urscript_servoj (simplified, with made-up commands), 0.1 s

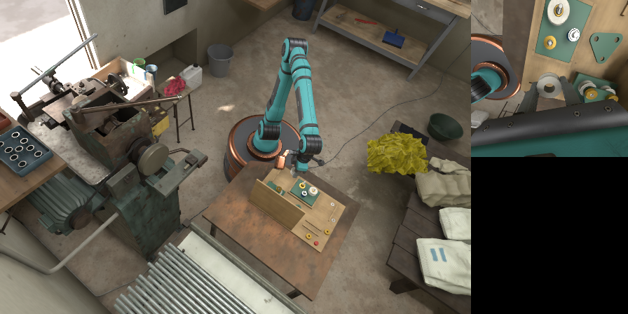R joints -39 -8 112 0 76 100, 451 318 926, 1 0 -100, 87 49 0, 42. Base. Camera 1303 383 2077, -52 -25 -82, -58 80 13
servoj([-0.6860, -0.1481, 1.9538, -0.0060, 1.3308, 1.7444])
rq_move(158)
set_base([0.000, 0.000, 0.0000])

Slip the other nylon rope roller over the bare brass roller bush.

servoj([-0.7755, -0.1080, 1.9163, -0.0007, 1.3286, 1.8320])
rq_move(181)
set_base([0.000, 0.000, -0.0001])
